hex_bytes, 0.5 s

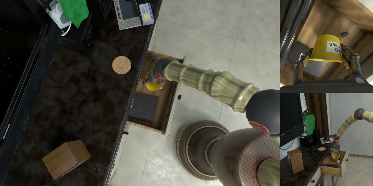R 80 1020 260, -9 99 6, 94 6 35, 94. Camera 1890, 0 98 18, 100 0 0

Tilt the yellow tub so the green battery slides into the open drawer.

7F77FD8118008008004CA
